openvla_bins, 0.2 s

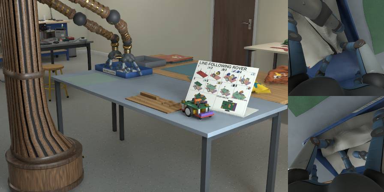R -139 -193 3160, 1 96 27, 54 -23 81, 30, tips 0 -25 178, 135 0 166, 0 25 178, -135 0 166. L -255 -234 3306, 1 96 27, -59 22 -78, 42, tips 0 31 179, 143 0 160, 0 -31 179, -143 0 160. Base. Camera 1467, -1 -96 -27

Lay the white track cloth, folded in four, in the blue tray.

128 123 127 128 128 128 41 128 127 129 129 128 127 128 128 129 125 128 126 128 124 127 128 128 128 55 128 128 128 128 128 128 128 128 128 128 128 128 128 128 128
